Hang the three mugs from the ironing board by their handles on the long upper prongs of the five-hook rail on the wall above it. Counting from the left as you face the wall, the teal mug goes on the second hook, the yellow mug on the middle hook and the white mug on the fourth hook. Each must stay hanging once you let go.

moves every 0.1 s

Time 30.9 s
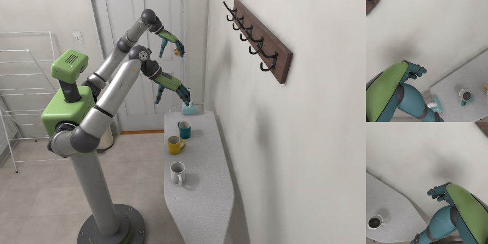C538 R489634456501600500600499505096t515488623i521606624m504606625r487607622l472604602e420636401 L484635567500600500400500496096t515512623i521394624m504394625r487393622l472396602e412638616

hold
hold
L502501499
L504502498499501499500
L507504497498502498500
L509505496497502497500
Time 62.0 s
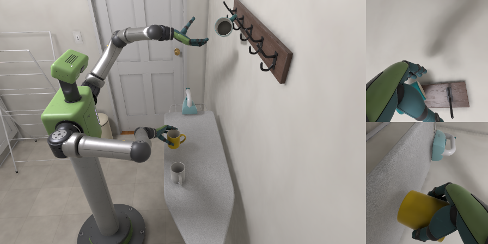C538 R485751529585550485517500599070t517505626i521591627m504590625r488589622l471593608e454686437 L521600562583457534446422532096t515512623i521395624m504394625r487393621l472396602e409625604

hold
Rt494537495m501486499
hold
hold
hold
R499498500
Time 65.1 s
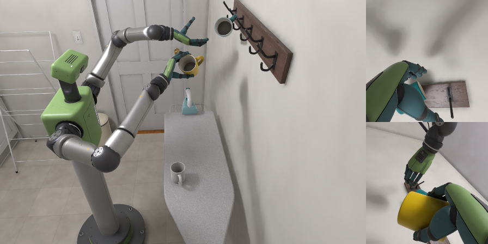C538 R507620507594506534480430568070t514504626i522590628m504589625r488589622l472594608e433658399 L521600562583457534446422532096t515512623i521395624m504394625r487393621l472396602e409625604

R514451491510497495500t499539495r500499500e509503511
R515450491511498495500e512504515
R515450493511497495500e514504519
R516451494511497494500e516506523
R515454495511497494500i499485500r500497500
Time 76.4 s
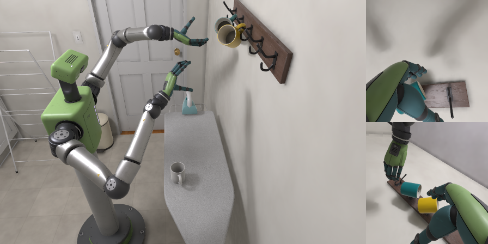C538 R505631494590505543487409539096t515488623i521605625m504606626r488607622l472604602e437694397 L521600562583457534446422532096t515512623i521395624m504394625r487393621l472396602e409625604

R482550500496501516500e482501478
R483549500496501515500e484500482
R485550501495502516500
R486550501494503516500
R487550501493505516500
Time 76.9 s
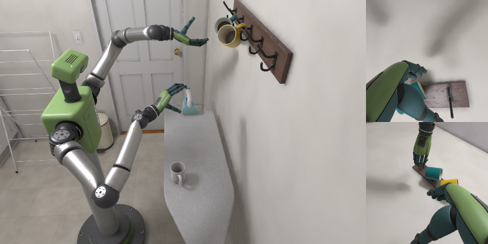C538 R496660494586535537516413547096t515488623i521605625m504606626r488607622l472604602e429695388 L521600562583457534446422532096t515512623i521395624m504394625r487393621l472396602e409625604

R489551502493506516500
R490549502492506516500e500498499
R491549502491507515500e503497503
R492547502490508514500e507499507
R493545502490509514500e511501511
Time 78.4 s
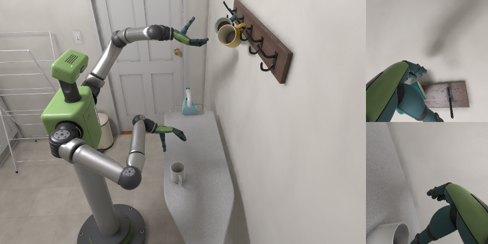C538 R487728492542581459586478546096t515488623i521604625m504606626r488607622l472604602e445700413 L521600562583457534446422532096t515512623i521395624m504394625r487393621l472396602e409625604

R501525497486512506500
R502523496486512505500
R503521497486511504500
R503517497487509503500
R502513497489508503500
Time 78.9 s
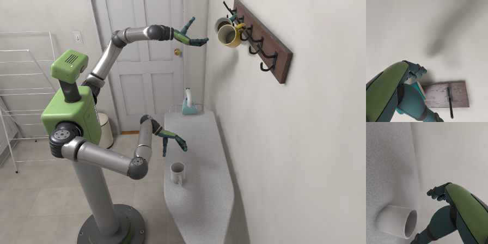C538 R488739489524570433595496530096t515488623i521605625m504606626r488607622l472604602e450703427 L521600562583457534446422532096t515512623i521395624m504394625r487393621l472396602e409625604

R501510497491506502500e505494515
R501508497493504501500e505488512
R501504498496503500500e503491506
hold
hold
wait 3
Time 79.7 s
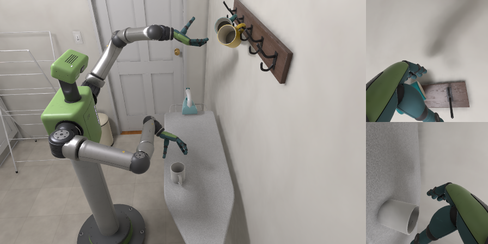C538 R488742488519564426597500525096t515488623i521605625m504606626r488607622l472604602e452700433 L521600562583457534446422532096t515512623i521395624m504394625r487393621l472396602e409625604

hold
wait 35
R502509494
R504519488
R505527483500499501500
R505531481t500503501i500499500m500498500r500497500l500498501
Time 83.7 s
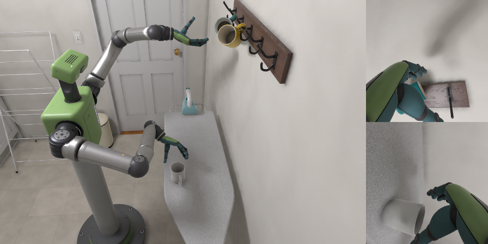C538 R490749483519564426597500525096t515488623i521605625m504606626r488607622l472604602e451703429 L521600562583457534446422532096t515512623i521395624m504394625r487393621l472396602e409625604

R504531481t500506502i500498501m500499500
R504526484t500504501
R503521488t500503501i500499500m500496500r500496500l500498501e496505491
R502515491t500510502i500496501
R502507495t500501500i500499500m500499500r500499500l500501500
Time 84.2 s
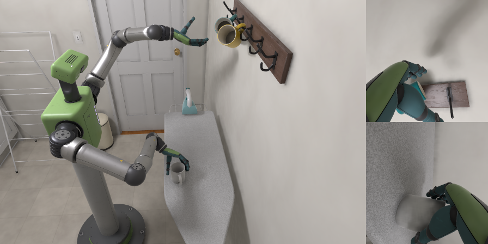C538 R491761476519564426597500525094t515493624i521601626m504603626r488602622l472602604e448708423 L521600562583457534446422532096t515512623i521395624m504394625r487393621l472396602e409625604

Rt500502500i500499500m500499500r500499500l500499501
R500500500t500509501i500495501m500497500
Rt500500499i500498500m500495500r500496500l500499501
Rt500504499i500493499m500491500r500491500l500496502
Rt500505499i500493499m500488500r500488500l500492504
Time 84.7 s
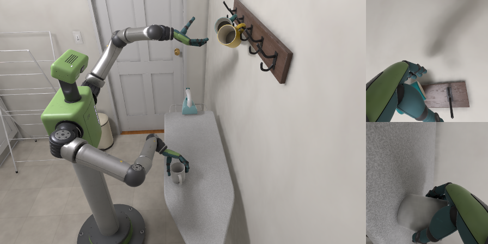C538 R492763475519564426597500525081t515500625i521595626m504596626r488597622l472599605e448708422 L521600562583457534446422532096t515512623i521395624m504394625r487393621l472396602e409625604

Rt500509499i500491499m500488499r500489500l500489504
Rt500501500i500501500m500501500r499495500l500493503
Rt501517500i500494501m500498500l500498501
Rt501535497i499485501m500494500r500497500
Rt502544493i499478499m500489499r501494500l501496501
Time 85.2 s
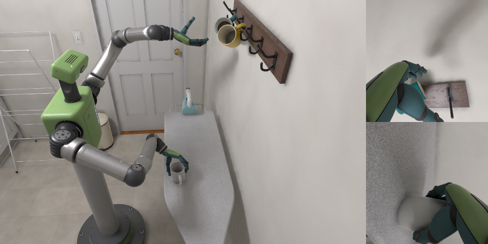C538 R492763475519564426597500525072t516504625i521591626m504591625r487589622l472592608e448708422 L521600562583457534446422532096t515512623i521395624m504394625r487393621l472396602e409625604

R500499500l501496501
R500494500t502543491i500475498m500486498l501495502
R500489500i500476498r500493500l501495502
R500481500t499543491
R500476501l501497501
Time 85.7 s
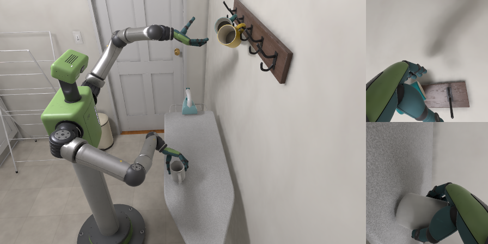C538 R492759475519564426597500526069t519505625i521590626m504590625r487587622l472590609e448706421 L521600562583457534446422532096t515512623i521395624m504394625r487393621l472396602e409625604

R500476501
R500480501t497544491m501488499l502499500
R500488500
Rt496544491r501494499
hold
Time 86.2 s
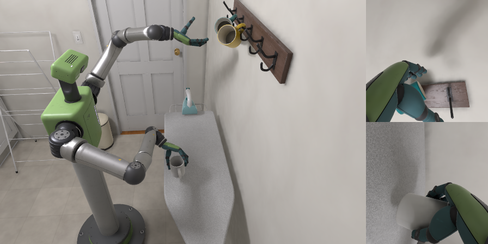C538 R492750475519564426597500525070t519505625i521589626m504589625r487587622l472590609e448703421 L521600562583457534446422532096t515512623i521395624m504394625r487393621l472396602e409625604

Rt495544490
hold
hold
hold
Rt495545491m500489499
hold
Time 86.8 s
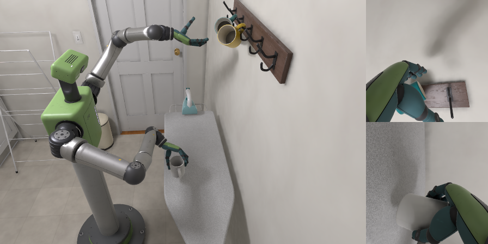C538 R492750475519564426597500525070t518504625i521589626m504589625r487587622l472590609e448703421 L521600562583457534446422532096t515512623i521395624m504394625r487393621l472396602e409625604

hold
hold
hold
hold
R500488500499499500500e501490499
R500474500498497501500e502482497
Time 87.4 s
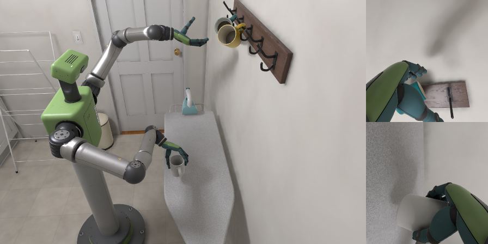C538 R492746475520564426596501527070t516504625i521589626m504589625r487587622l472590609e449701421 L521600562583457534446422532096t515512623i521395624m504394625r487393621l472396602e409625604

R501462500496493503500t495545491e501476493
R502455499494489504500e500471491
R502449498492487504500e498466489
R502448498492486504500e496466489
R504446497491486503500e494466488
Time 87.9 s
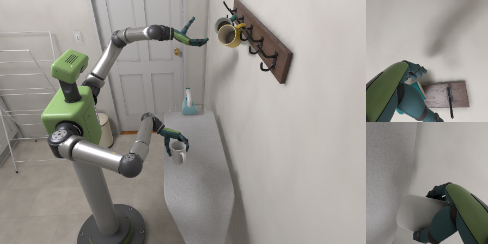C538 R493720474533556424588512547070t515504625i521589626m504589625r487587622l472591609e448685415 L521600562583457534446422532096t515512623i521395624m504394625r487393621l472396602e409625604

R505447497491487502500e493468489
R505448496491487501500e492469489
R506447497491487501500e490470489
R507447496491488500500e489472490
R507447496491488500500e489474490
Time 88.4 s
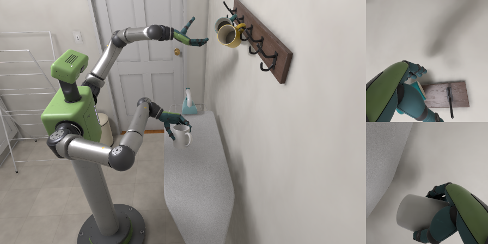C538 R497691472551543425574523563070t515504625i521589626m504589625r487587622l472591609e443668410 L521600562583457534446422532096t515512623i521395624m504394625r487393621l472396602e409625604

R507448495490488499500e488476491
R508448495490488498500e488477491
R509448495489488497500e488479493
R509448494489489497500e488480493
R509449495489489497500e489482495
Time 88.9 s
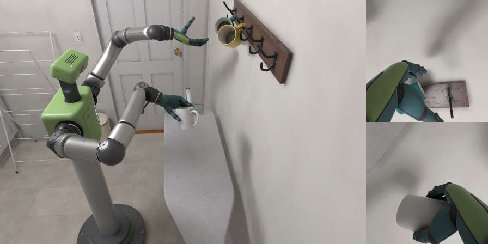C538 R502662469568526432560534572070t515504625i521589626m504589625r487587622l472591609e437656406 L521600562583457534446422532096t515512623i521395624m504394625r487393621l472396602e409625604

R510448495489489496500e489482496
R510449495488490495500
R510449494488490495500
R511449494488490494500
R512449494487491494500
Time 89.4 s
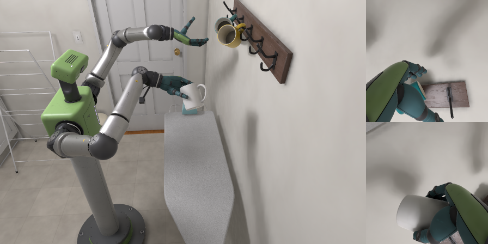C538 R509634466582505442549546574070t515504625i521589626m504589625r487587622l472591609e432648404 L521600562583457534446422532096t515512623i521395624m504394625r487393621l472396602e409625604

R512450495486492493500e492484503
R512449496486492492500
R513449495485492492500
R514450495485493492500
R514451496485494492500
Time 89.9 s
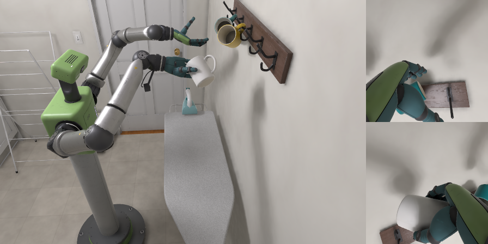C538 R516605464588480456547559566070t515504625i521589626m504589625r487587621l472591609e429640408 L521600562583457534446422532096t515512623i521395624m504394625r487393621l472396602e409625604

R514452497484495491500t498545491i500478499l501497501e496486511
R514455497484496491500e496486511
R514458497484496491500
R512465498486497492500
R510471499488498493500
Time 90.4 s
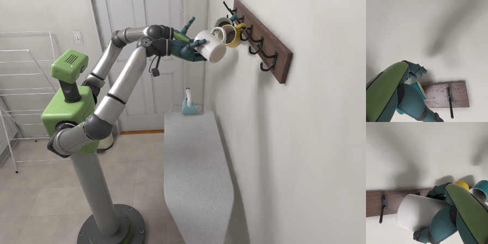C538 R523582463585457471552568552070t515504625i522589626m504589626r487588621l472591609e428634414 L521600562583457534446422532096t515512623i521395624m504394625r487393621l472396602e409625604

R508478499490499494500
R506484500493500496500
R503491499496500498500
hold
hold
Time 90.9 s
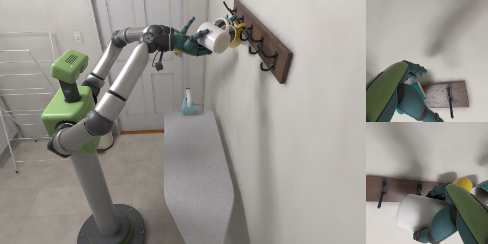C538 R525576463583450476555570545070t515504625i522589626m504589626r487588621l472591609e428632418 L521600562583457534446422532096t515512623i521395624m504394625r487393621l472396602e409625604

hold
R500500501
hold
hold
Rt499544491i499478498r501493500l500497501
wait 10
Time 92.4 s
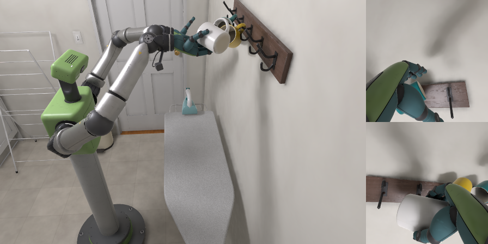C538 R525576463583450476555570545070t515504625i521589626m504589626r488588622l471591609e428632418 L521600562583457534446422532096t515512623i521395624m504394625r487393621l472396602e409625604

R508495500
R517491500
R526491500
R530494500
R529502501
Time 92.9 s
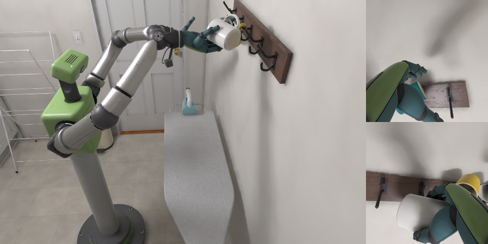C538 R536573463583451476555570546070t515504625i521589626m504589626r488588622l471591609e432631428 L521600562583457534446422532096t515512623i521395624m504394625r487393621l472396602e409625604

R526510501
R522516501
R518518501t500544491l502497501
R516518501
R514517500e504506499
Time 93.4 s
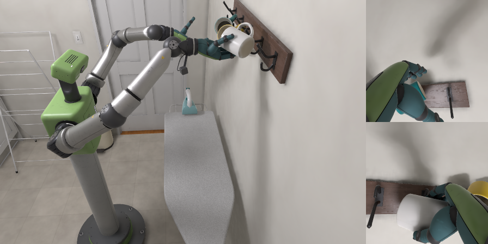C538 R548581464583450476555570546070t515504625i521589626m504589626r488588622l472591609e437636433 L521600562583457534446422532096t515512623i521395624m504394625r487393621l472396602e409625604

R510515500
R506512499
R503510499
R502508499
R501504500
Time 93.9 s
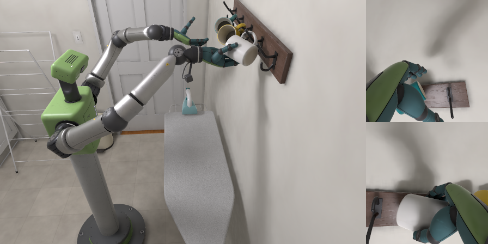C538 R551588464583450476555570545070t516504625i521589626m504589626r488588622l472591609e438638430 L521600562583457534446422532096t515512623i521395624m504394625r487393621l472396602e409625604

hold
hold
hold
hold
hold
hold
hold
hold
hold
hold
hold
hold
hold
hold
hold
hold
hold
Rl500497501
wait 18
R499500500t499528497i500487500m500493499r500496500l501498500
Rt500505500i500498500m500499500r500499500l500499500
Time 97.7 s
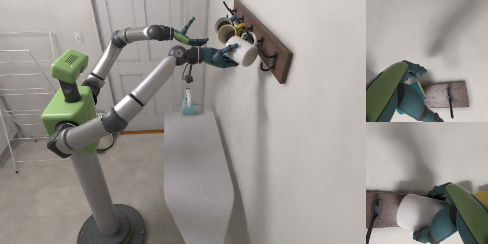C538 R551588464583450476555570545070t516504625i521589626m504589625r488588622l472591609e438639430 L521600562583457534446422532096t515512623i521395624m504394625r487393621l472396602e409625604

Rt500499500i500501500m500501500r500501500l500501500
Rt499499500i500501500m500502500r500502500l500502499
Rt498499500i500502500m500502500r500503500l500503499
R500500499t499498500i500502500m500502500r500503500l500503499
Rt499493500i500506500m500507500r500507500l500508497
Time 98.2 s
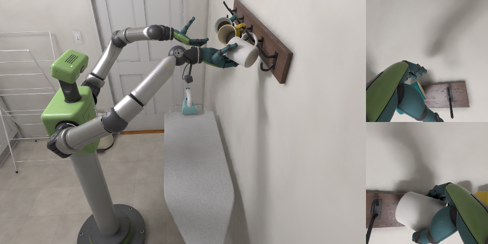C538 R551588464583450476555570545077t516501624i522594625m504593625r487591622l472592608e438639430 L521600562583457534446422532096t515512623i521395624m504394625r487393621l472396602e409625604

Rt500489499i499509500m500514499r500512500l500510495
Rt500489499i499509499m500517499l500510495
Ri499506498m500511499r500508500
Ri500504497m500501500r500505500
Rm500496501l500502499
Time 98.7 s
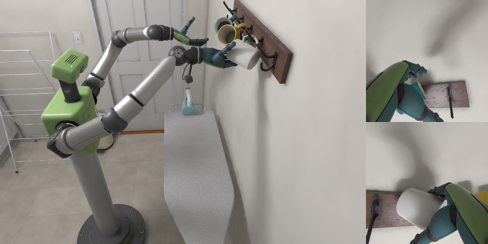C538 R551588464583450476555570545096t515488623i521606624m504610625r487604622l472603603e438639430 L521600562583457534446422532096t515512623i521395624m504394625r487393621l472396602e409625604

R498501500r500502500l500501499
R491505502
R484510505
R476515507i500501500
R471518509
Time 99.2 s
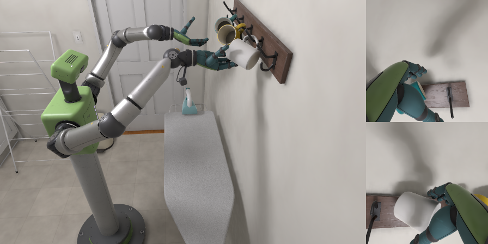C538 R544592465583450476555570545096t515488623i521606624m504606626r487607622l472601604e436640422 L521600562583457534446422532096t515512623i521395624m504394625r487393621l472396602e409625604

R467520509i500501500
R467520510i500499500
R471518509
R476515507e492500487
R481512505
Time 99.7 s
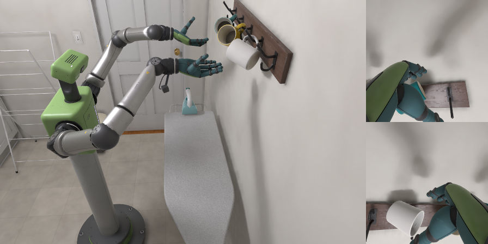C538 R528602470583450476555570545096t515488623i521601626m504606626r487607622l472601604e432642411 L521600562583457534446422532096t515512623i521395624m504394625r487393621l472396602e409625604

R486508504
R493504503
hold
hold
hold
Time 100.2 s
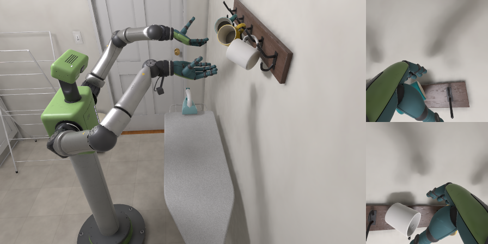C538 R524605471583450476555570545096t515488623i521601626m504606626r487607622l472601604e431642409 L521600562583457534446422532096t515512623i521395624m504394625r487393621l472396602e409625604

hold
hold
hold
hold
hold
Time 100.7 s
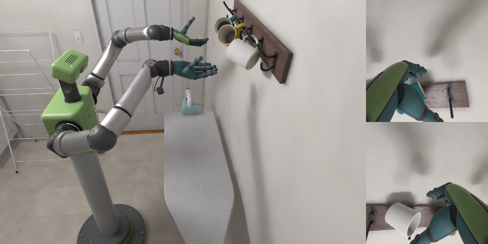C538 R524605471583450476555570545096t515488623i521601626m504606626r487607622l472601604e431642409 L521600562583457534446422532096t515512623i521395624m504394625r487393621l472396602e409625604

hold
hold
hold
hold
hold
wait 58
done
